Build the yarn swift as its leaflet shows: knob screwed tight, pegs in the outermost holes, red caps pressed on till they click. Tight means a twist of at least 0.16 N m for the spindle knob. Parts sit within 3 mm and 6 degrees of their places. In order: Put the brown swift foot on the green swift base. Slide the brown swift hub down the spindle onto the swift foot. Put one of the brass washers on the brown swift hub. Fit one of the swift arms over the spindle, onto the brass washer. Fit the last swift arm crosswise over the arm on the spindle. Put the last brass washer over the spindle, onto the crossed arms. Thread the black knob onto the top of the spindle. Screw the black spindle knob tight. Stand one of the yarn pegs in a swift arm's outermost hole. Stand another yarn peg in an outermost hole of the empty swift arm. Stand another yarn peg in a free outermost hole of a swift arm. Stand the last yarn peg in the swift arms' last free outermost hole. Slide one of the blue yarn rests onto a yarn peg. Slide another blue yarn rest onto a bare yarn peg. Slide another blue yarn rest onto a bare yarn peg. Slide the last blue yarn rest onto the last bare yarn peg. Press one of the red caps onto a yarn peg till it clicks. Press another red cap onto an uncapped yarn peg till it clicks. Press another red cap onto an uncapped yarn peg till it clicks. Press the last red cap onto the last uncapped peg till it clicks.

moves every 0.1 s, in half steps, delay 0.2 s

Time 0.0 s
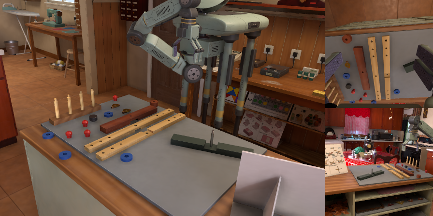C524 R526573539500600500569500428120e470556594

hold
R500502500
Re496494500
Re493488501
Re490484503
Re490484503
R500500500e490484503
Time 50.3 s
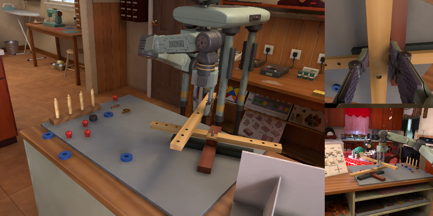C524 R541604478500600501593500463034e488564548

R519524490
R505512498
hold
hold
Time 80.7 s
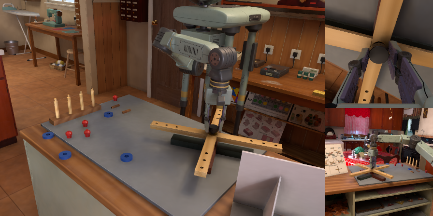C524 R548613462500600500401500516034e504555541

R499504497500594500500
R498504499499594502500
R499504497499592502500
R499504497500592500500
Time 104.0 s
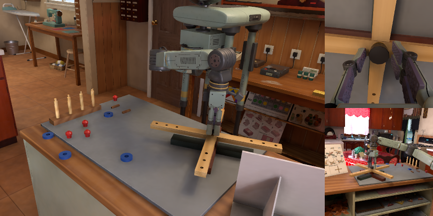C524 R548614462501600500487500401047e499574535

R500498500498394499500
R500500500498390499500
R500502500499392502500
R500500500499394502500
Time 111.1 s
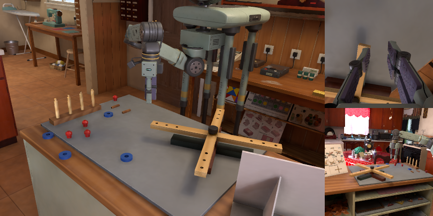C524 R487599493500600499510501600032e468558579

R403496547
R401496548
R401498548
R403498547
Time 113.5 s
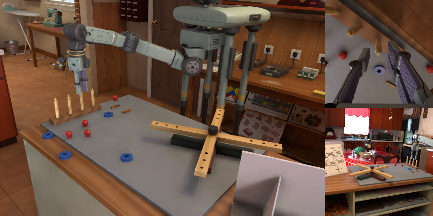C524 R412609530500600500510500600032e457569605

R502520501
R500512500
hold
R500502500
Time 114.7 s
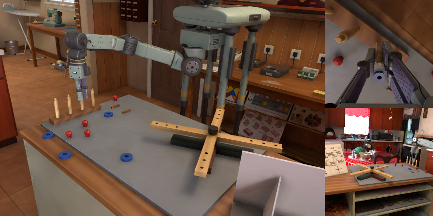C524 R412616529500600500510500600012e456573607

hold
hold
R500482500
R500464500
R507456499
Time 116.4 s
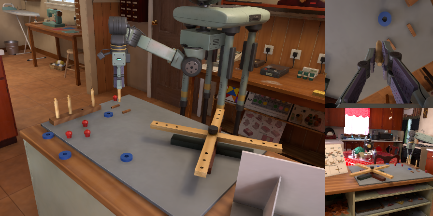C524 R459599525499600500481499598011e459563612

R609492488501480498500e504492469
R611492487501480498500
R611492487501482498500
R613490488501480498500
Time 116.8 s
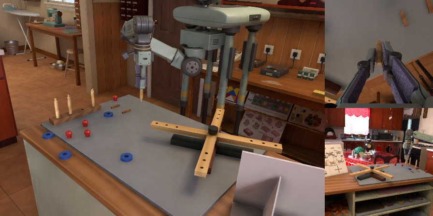C524 R483597522499600500466500594011e461560607

R613490488501480498500
R611492487499480497500
R609492486499480497500e515500431
R611490487501480498500e517512416
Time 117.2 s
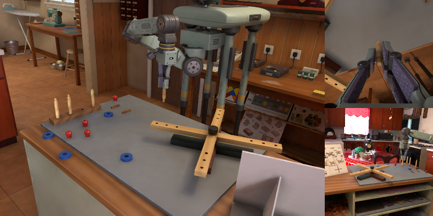C524 R507595520499600500453499588011e464555597

R609492488501480498500e528500421
R610492489500480500500e537488424
R613490488498480499500e541502411
R611494487499482497500e547506411
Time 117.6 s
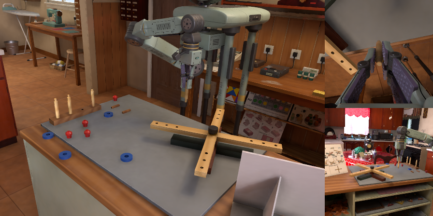C524 R531593517499600500440499580011e469555581

R609500488501482498500e556496421
R597504490500482500500e554498431
R581510492498484499500e545520432
R550518494499492497500e526528452
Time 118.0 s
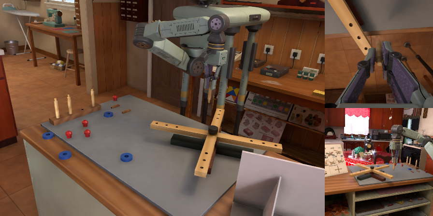C524 R555592514499600500429499571011e480554563

R525520497501496498500
R511512500
hold
hold
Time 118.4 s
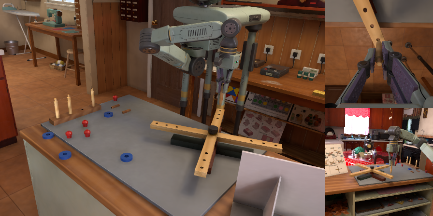C524 R565596513500600500425499566011e487557552

hold
hold
R499510497
R499520497
R499532497
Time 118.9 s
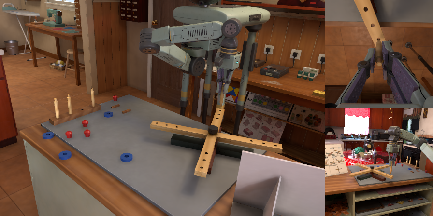C524 R565596513500600500425500566011e487557552

R500536500
R500530500
R500520500
R500510500
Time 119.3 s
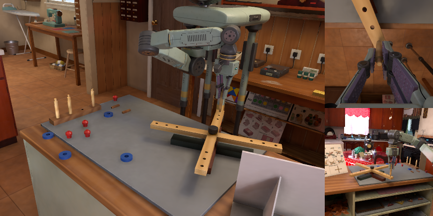C524 R565603513500600500425500566011e486560551

hold
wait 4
R498500499500500500523
hold
hold
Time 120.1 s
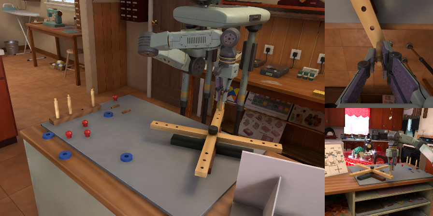C524 R565605513500600500425500566011e485561551

hold
hold
hold
hold
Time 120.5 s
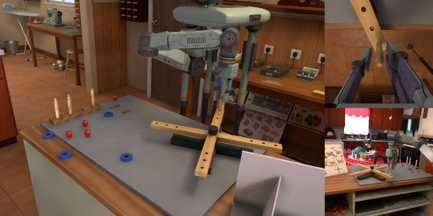C524 R565605513500600500425500566031e485561551

hold
R500496500
R500484500
R502470501
R502448501
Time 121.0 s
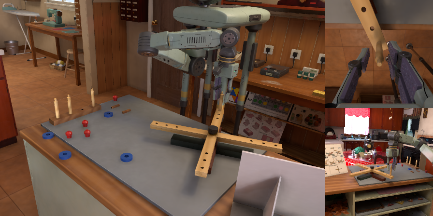C524 R565604513500600500425500566034e485561551

R500434500e511476505
R499444502e510482502
R500466500
R500486500
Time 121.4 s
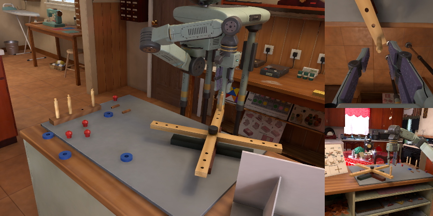C524 R565592513500600500425500566034e487556552

R498496499
hold
hold
B501500500
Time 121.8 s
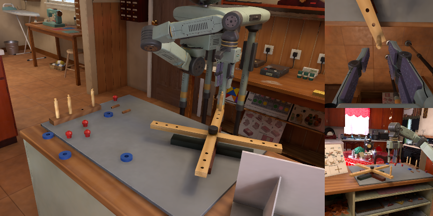C524 R565589513500600500425500566034e488555553

B507504500
B519511500
B532519500
B542525500
B548529500
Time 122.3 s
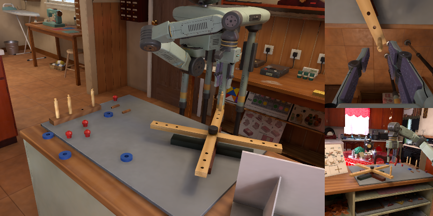C524 R564589510500600500425500566034e487555549

B550529500
B546527500
B540523500
B529517500
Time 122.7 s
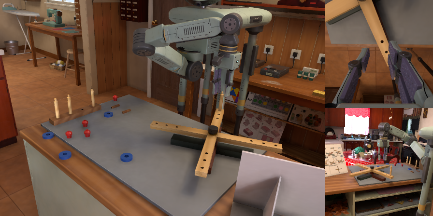C524 R558590487500600500425500566034e481555527

B516510500
hold
hold
hold
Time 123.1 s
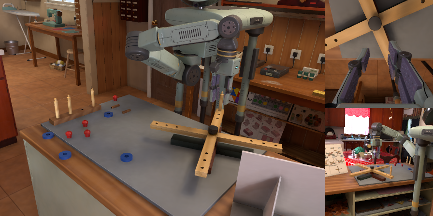C524 R553590471500600501425500566034e477555511

hold
hold
hold
R483500510500500500503
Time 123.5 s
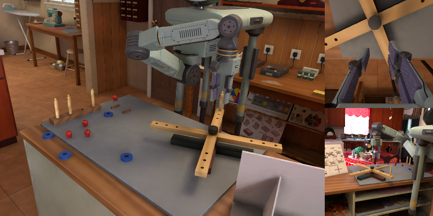C524 R554589472500600500425500566034e477555512

R459502520
R432504535500500500497
R412506546
R403506551e428536570
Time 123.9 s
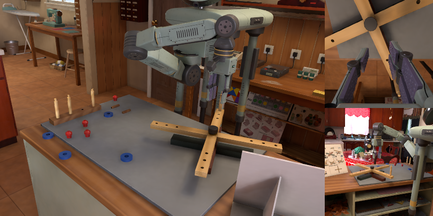C524 R549590474500600500425500566037e473555515

R402504551e432538576
R402504551e442514600
R403506551e454494619
R403506551e460500620
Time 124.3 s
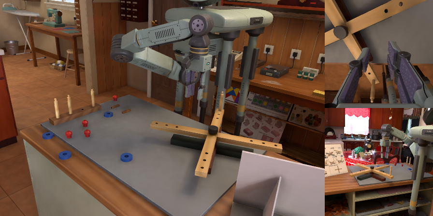C524 R529591485500600499425501566032e458562530

R402506551e469506619
R400506550e479508621
R403504551e492502620
R401504553e502498622
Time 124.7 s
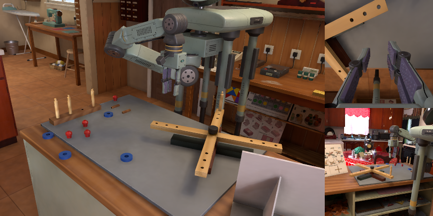C524 R508592496500600500425500566032e449563557

R403504551e510498612
R404504550e520494605
R402506551e528492602
R402506551e527500587
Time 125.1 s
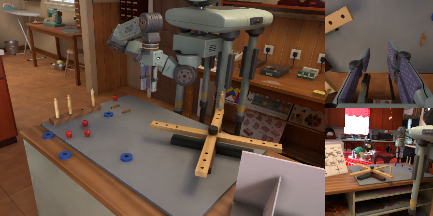C524 R487593507500600500425500566032e448564583

R404504550e528500574
R402504549e527500565
R402506549e529494555
R402506549e528494548
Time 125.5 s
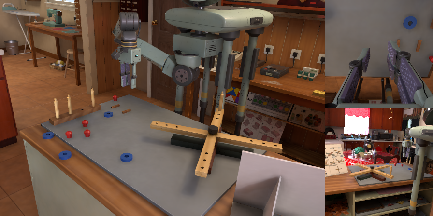C524 R465594518500600500425500566032e454564603

R402506551e518506535
R404508550e509514525
R403514547e516496524
R414518543e513494516
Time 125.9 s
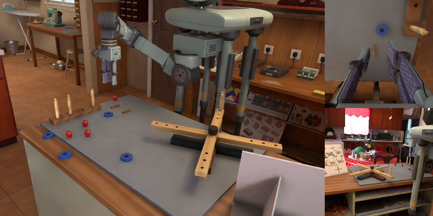C524 R444596529500600500425500566032e459564613

R429520536e503508510
R454524522
R477522510
R493512501
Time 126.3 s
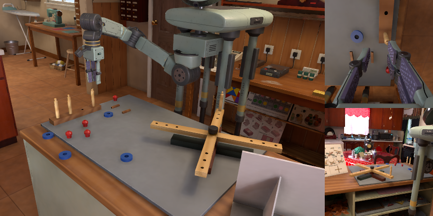C524 R425599539501600500425500566032e461565617

R498504499
hold
hold
R501512498
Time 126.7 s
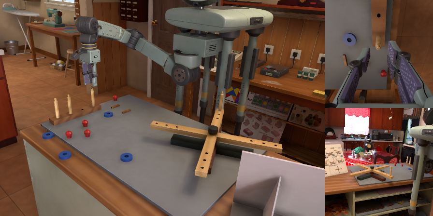C524 R422602541500600500425500566032e461567618

R501526498
R500542500
R499550502
R500544500
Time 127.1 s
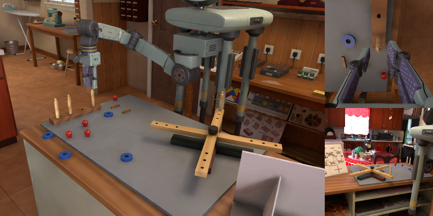C524 R422606540500600500425500566032e461568618

R502534501
R500522500
R500512500
hold
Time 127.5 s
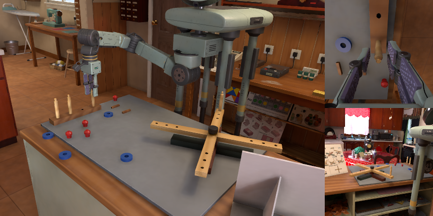C524 R422615541500600500425499566032e460573620

hold
R500500500500500500468
hold
hold
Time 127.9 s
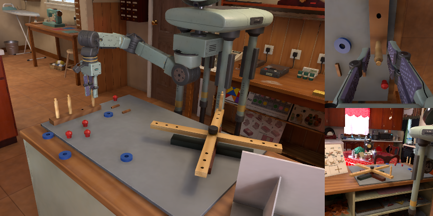C524 R422616541500600500425500566032e460574620

hold
hold
hold
hold
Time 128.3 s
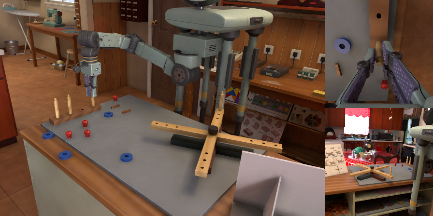C524 R422616541500600500425500566012e460574620

hold
hold
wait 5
R499482502
R502464501
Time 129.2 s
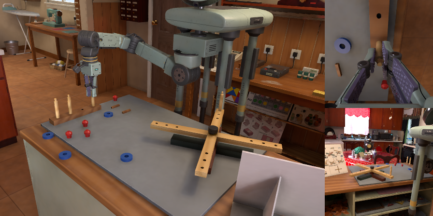C524 R422616541500600500425500566011e460574620

R507454499500500500500
R515456491
R534458479
R556462469
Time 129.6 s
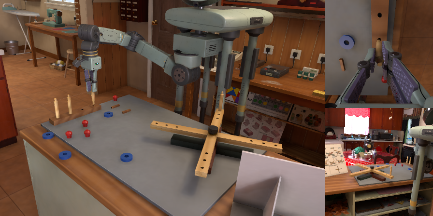C524 R423609540500600500425500566011e461571620

R577466460
R585472455
R594476450
R595480448
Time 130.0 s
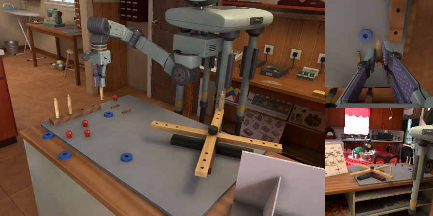C524 R437601533499600500425499566011e462565617

R597482447
R597484447e484484455
R597486449e474496446
R597486449e479486440
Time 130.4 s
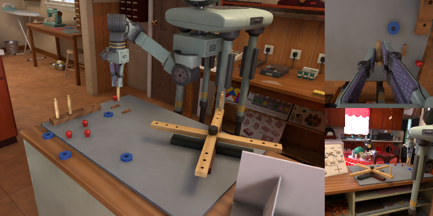C524 R457596522499600500425499566011e462557611

R599486447e476490427
R599488447e479490420
R597490447e479492409
R598490445e478498396
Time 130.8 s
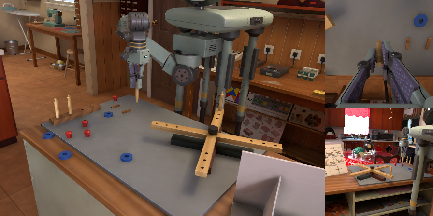C524 R479593511499600500425499566011e457554597

R597490447e484500390
R597492449e495500386
R597492447e501502380
R597494447e512500380
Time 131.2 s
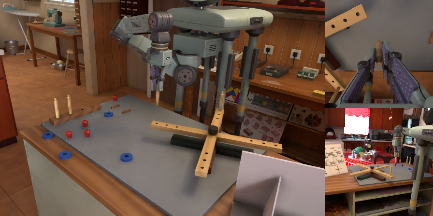C524 R500591499499600500425499566011e453553575

R597496447e522504377
R595496446e531510377
R597496447e543506384
R597496447e553504390
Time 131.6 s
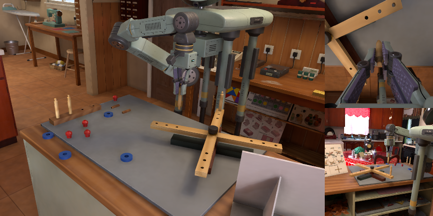C524 R522590487499600500425499566011e456552548

R599498447e562504396
R597500447e569496411
R597500447e574502414
R597500447e578512415
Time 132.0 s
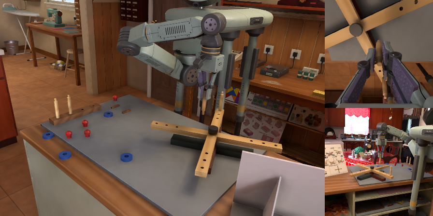C524 R543589476499600501425499566011e468553523

R598502445e585506424
R598504445e590496439
R595504446e589494450
R595504446e592500455
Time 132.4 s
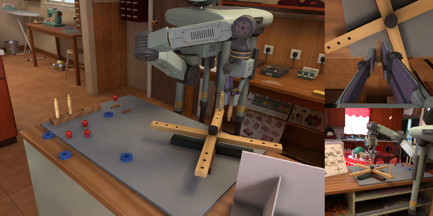C524 R565589464500600501425499566011e486554505

R598506445
R593512447
R582518453
R565522462
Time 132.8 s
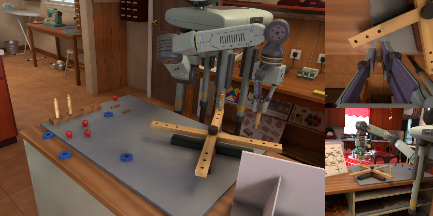C524 R587590453500600501425499566011e507553494

R541522474
R522522483
R506514491
hold
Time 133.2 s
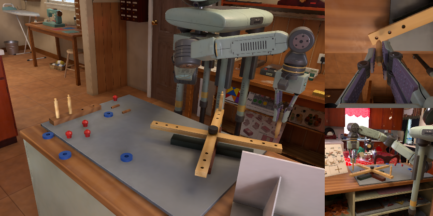C524 R599595446500600500425499566011e523556490

hold
R498500499
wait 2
R500510500
R501520498
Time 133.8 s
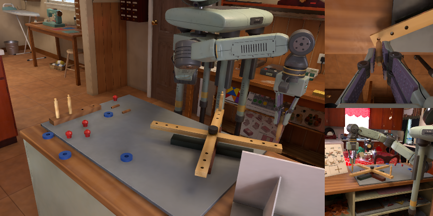C524 R599596446500600500425500566011e523557489

R501532498
R500536500
R500530500
R500520500
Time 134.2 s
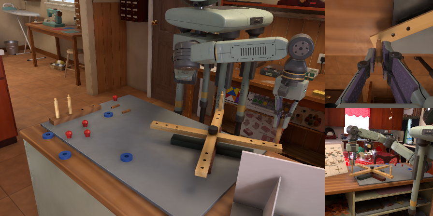C524 R600600445500600500425500566011e523558488

R498510499
hold
R500500500
hold
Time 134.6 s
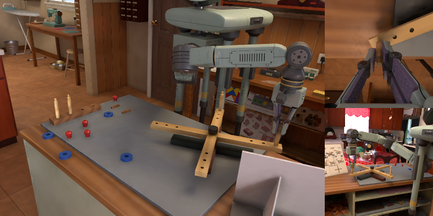C524 R600605445500600500425500566011e521560488

R500500500500500500523
hold
hold
hold
hold
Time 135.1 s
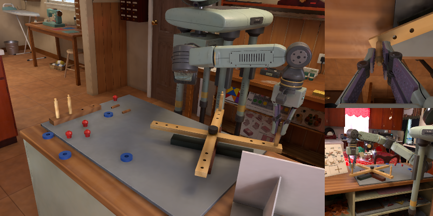C524 R599605445500600500425500566015e521560488

hold
hold
hold
R500496500
R500478500
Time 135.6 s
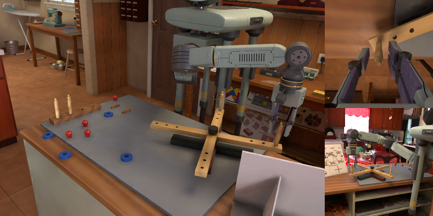C524 R599605445500600500425500566034e521560488

R500458500
R499444502
R497440503500500500503
R484448507
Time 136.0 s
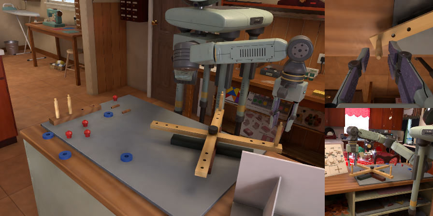C524 R599599445500600500425500566034e522558488

R465464512500500500496
R437476522
R414484530e416492522
R401492535e404498528
